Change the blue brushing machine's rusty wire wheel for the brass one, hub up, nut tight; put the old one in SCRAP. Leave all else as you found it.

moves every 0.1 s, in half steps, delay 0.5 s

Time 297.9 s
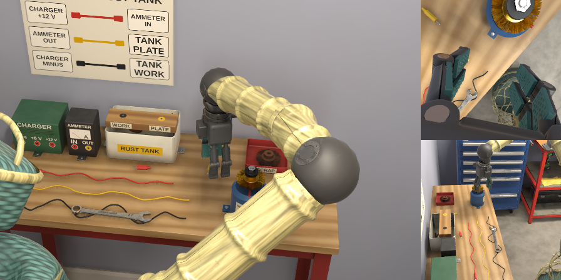C539 R513789579501600500534500406070e558698471

R431526492499392501500e503530546
R430528493500392500500e500530548
R430530493500392500500e497528551
R425534491500392500500e492528555
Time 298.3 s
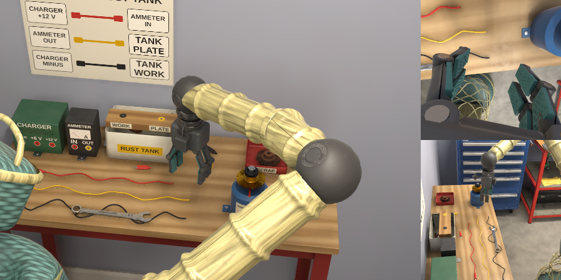C539 R497794577501600500592499461070e561705479

R424538493501394501500e488528559
R427544493501402501500e484528560
R434546492500414500500e482526558
R449542494500434500500e486526547
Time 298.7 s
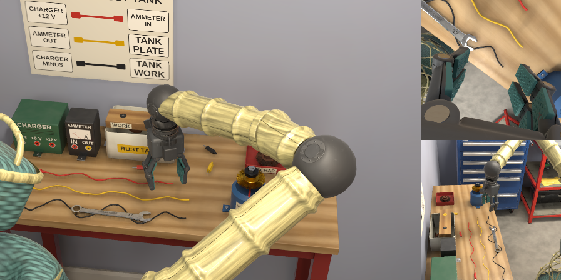C539 R482800576500600500591500541070e562711489

R470534497501458501500
R487520498501480501500
hold
hold
